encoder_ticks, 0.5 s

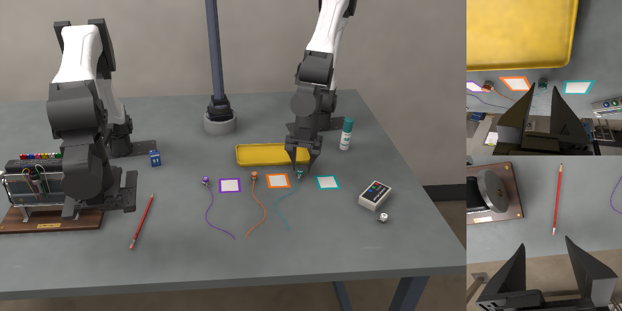R joints 0 28 72 84 89 3, 398 -295 114, -6 3 -100, 6 100 2, 75. L joints 34 -13 140 28 93 6, 276 163 24, 38 -19 -91, 46 89 1, 33. Camera 1022 -174 656, -79 16 -59, 21 98 -1
2043,2368,2862,2999,3055,2084,75,2431,1898,3637,2372,3109,2113,33

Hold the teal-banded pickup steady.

2043,2368,2862,2999,3055,2084,75,2429,1903,3640,2368,3109,2111,4
